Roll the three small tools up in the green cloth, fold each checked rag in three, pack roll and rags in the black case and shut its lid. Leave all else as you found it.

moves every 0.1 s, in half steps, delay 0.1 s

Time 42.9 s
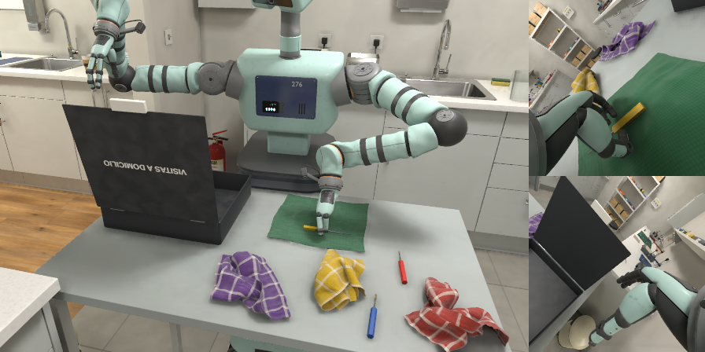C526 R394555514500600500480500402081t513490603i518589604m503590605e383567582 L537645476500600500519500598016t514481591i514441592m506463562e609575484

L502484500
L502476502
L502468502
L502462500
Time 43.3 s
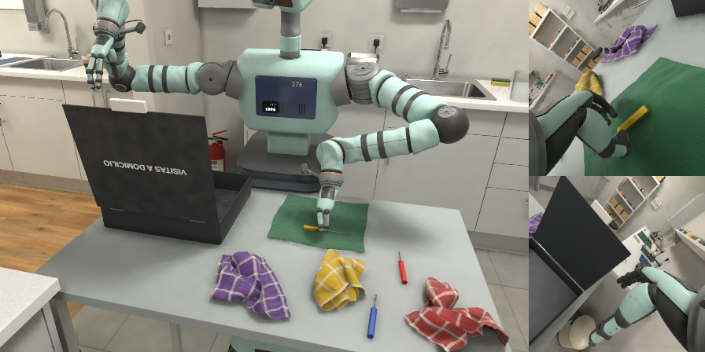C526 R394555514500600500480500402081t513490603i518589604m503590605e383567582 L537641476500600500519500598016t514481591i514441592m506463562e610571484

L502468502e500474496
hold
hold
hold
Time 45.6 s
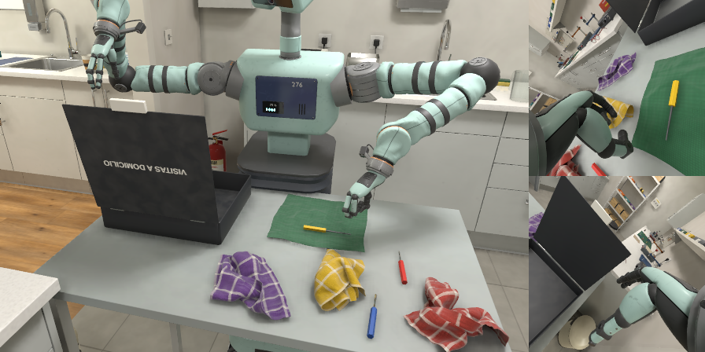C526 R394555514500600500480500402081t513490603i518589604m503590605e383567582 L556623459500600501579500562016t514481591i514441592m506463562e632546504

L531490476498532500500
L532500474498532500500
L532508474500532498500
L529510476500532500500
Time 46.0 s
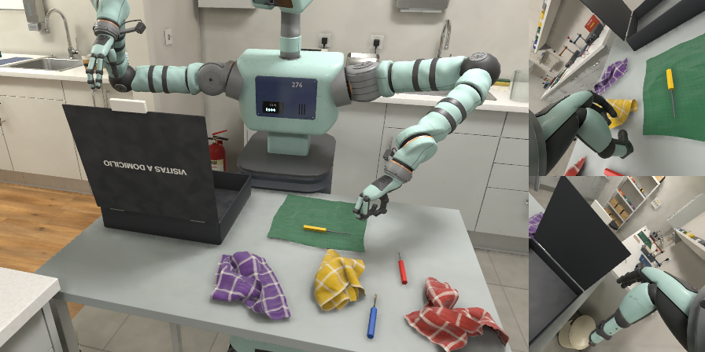C526 R394555514500600500480500402081t513490603i518589604m503590605e383567582 L563623453501600500591499541016t514481591i514441592m506463562e632546504

L529512476500532500500
L531512476500532500500
L531512476500532500500
L531512476500532500500
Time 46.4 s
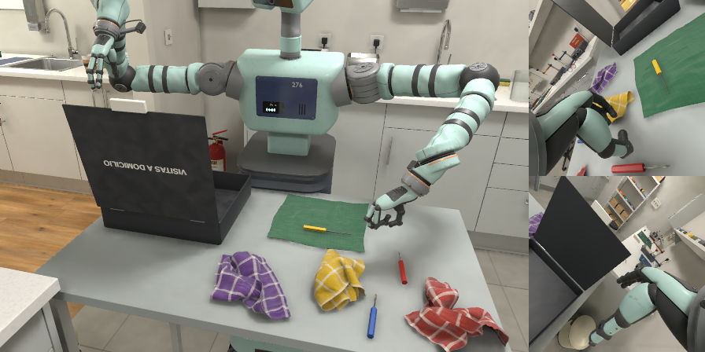C526 R394555514500600500480500402081t513490603i518589604m503590605e383567582 L570627447500600500598500518016t514481591i514441592m506463562e632552502

L529510476498532500500
L529510476498530500500
L529510478500530500500
L525510479500526500500e483534481
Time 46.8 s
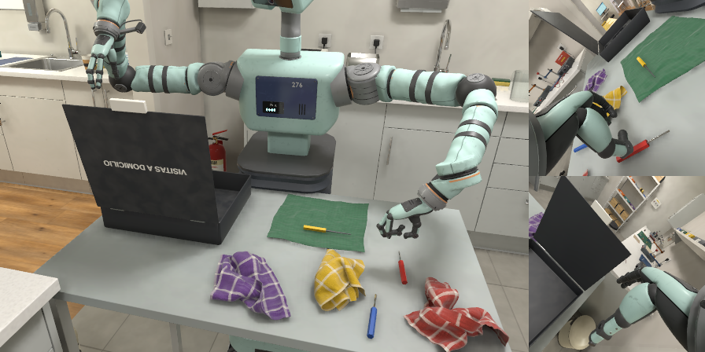C526 R394555514500600500480500402081t513490603i518589604m503590605e383567582 L576629441500600500600500493016t514481591i514441592m506463562e628558497

L521508483500522500500e487536487
L517506489500516498500e489530489
L512502493498510498500
L506498496498506500500
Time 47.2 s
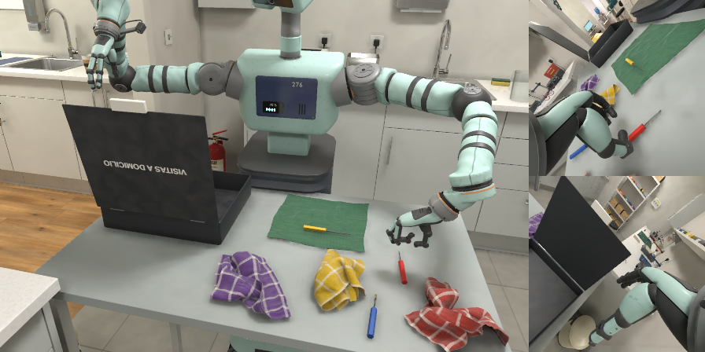C526 R394555514500600500480500402081t513490603i518589604m503590605e383567582 L580631438500600500598500481016t514481591i514441592m506463562e626564495

hold
hold
hold
L500502502
L500506500
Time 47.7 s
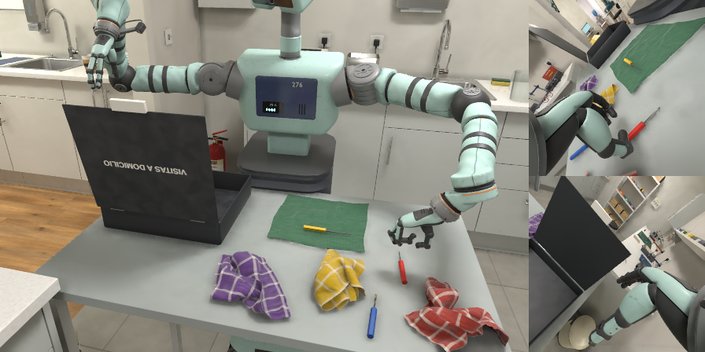C526 R394555514500600500480500402081t513490603i518589604m503590605e383567582 L580631438500600500598500479016t514481591i514441592m506463562e626564494

L498512500e496518498
L496516502e496524498
L496520500e494528498
L494524500e492532496
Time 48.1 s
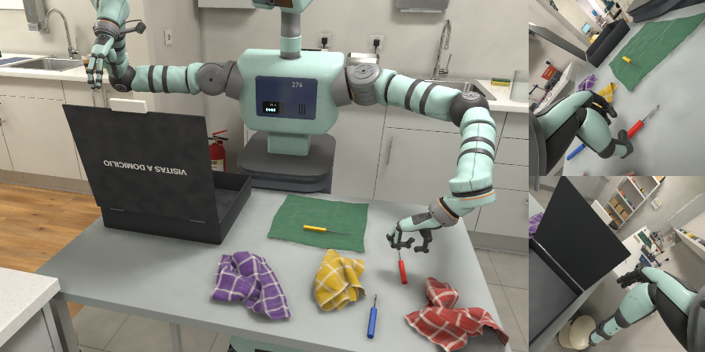C526 R394555514500600500480500402081t513490603i518589604m503590605e383567582 L579635437500600500598500479016t514481591i514441592m506463562e625569494

L496526500e492534498
L496526500e492532498
L498526502e492526498
L498526502
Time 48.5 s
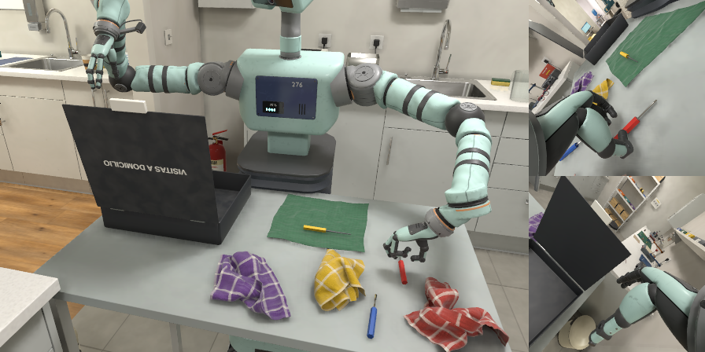C526 R394555514500600500480500402081t513490603i518589604m503590605e383567582 L578642437500600500598500479016t514481591i514441592m506463562e624576494

L500520502
L500516502
L502512502
L502508502
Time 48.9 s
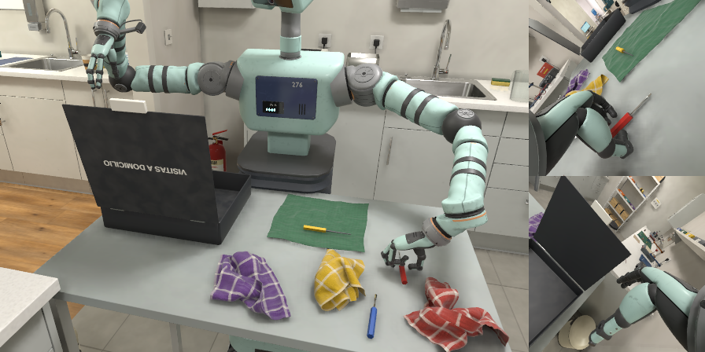C526 R394555514500600500480500402081t513490603i518589604m503590605e383567582 L578647437500600500598500479016t514481591i514441592m506463562e623578494

hold
L500500502
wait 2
Lt500497500i500502501
Lt500495500i500504501
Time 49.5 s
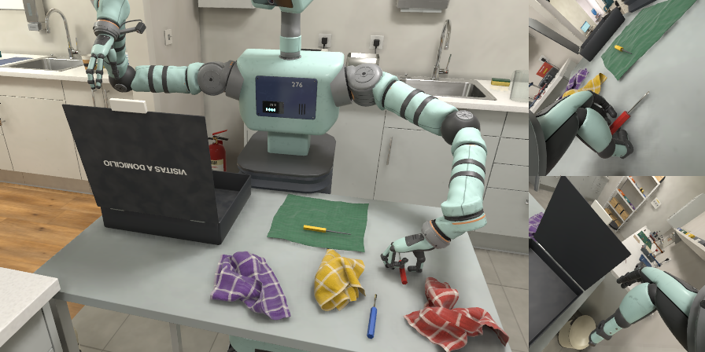C526 R394555514500600500480500402081t513490603i518589604m503590605e383567582 L578647437500600500598500479016t514480590i514441591m506463562e623579494

hold
Lt500497500i500505500
Lt500498500i500505500
Lt500498500
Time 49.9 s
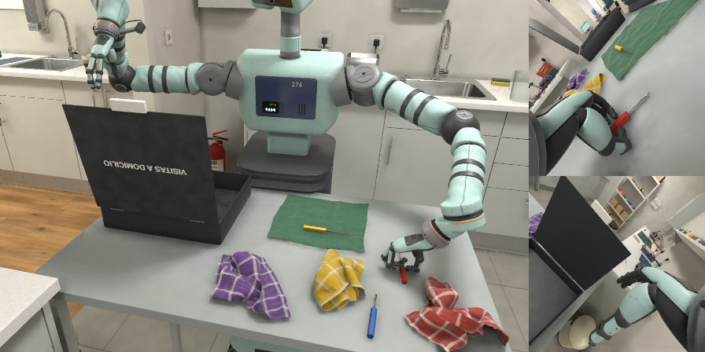C526 R394555514500600500480500402081t513490603i518589604m503590605e383567582 L578647437500600500598500479008t514476590i515446591m506463562e623579494

Lt500498500i500504501
L502500502t500497500i500504501
Lt500499500i500502500
Lt500500499i500501499m500500499
